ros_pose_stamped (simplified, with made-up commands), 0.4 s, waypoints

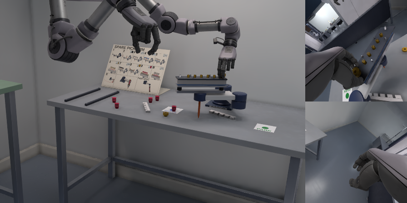R 480 -320 408, 1 0 -100, 100 -1 1, 32, tips 15 23 124, 23 71 125, 5 71 125, -11 40 66, -27 37 59. L 569 317 229, 0 0 -100, -11 99 0, 33, tips 15 -23 124, 23 -70 125, 5 -71 125, -11 -41 65, -27 -38 58. Base. Camera 1003 -1310 564, -42 86 -28, 89 45 3
right_pose: {position: {x: 0.4799, y: -0.3204, z: 0.4083}, orientation: {x: 0.710, y: 0.705, z: 0.003, w: 0.000}}
right_gripper: {position: 0.0324}
right_thumb: {thumb_x: 0.0149, thumb_y: 0.0233, thumb_z: 0.1239}
right_index: {index_x: 0.0226, index_y: 0.0709, index_z: 0.1248}
right_middle: {middle_x: 0.0050, middle_y: 0.0706, middle_z: 0.1250}
right_ring: {ring_x: -0.0113, ring_y: 0.0399, ring_z: 0.0658}
right_little: {little_x: -0.0270, little_y: 0.0373, little_z: 0.0592}
left_pose: {position: {x: 0.5692, y: 0.3171, z: 0.2291}, orientation: {x: -0.053, y: 0.999, z: -0.002, w: 0.001}}
left_gripper: {position: 0.0328}
left_thumb: {thumb_x: 0.0154, thumb_y: -0.0227, thumb_z: 0.1240}
left_index: {index_x: 0.0226, index_y: -0.0702, index_z: 0.1253}
left_middle: {middle_x: 0.0050, middle_y: -0.0708, middle_z: 0.1252}
left_ring: {ring_x: -0.0114, ring_y: -0.0407, ring_z: 0.0646}
left_little: {little_x: -0.0271, little_y: -0.0379, little_z: 0.0582}
base: {forward: 0.0000, left: 0.0000, turn_left: 0.000}

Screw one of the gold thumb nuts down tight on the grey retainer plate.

right_gripper: {position: 0.0325}
right_thumb: {thumb_x: 0.0149, thumb_y: 0.0228, thumb_z: 0.1239}
right_index: {index_x: 0.0228, index_y: 0.0701, index_z: 0.1248}
right_middle: {middle_x: 0.0050, middle_y: 0.0708, middle_z: 0.1250}
right_ring: {ring_x: -0.0115, ring_y: 0.0405, ring_z: 0.0652}
right_little: {little_x: -0.0271, little_y: 0.0375, little_z: 0.0591}
left_pose: {position: {x: 0.5692, y: 0.3170, z: 0.2281}, orientation: {x: -0.127, y: 0.992, z: -0.002, w: 0.001}}
left_thumb: {thumb_x: 0.0159, thumb_y: -0.0222, thumb_z: 0.1240}
left_index: {index_x: 0.0231, index_y: -0.0709, index_z: 0.1253}
left_middle: {middle_x: 0.0050, middle_y: -0.0707, middle_z: 0.1251}
left_ring: {ring_x: -0.0114, ring_y: -0.0398, ring_z: 0.0659}
left_little: {little_x: -0.0272, little_y: -0.0379, little_z: 0.0588}
base: {forward: -0.0001, left: 0.0000, turn_left: 0.000}
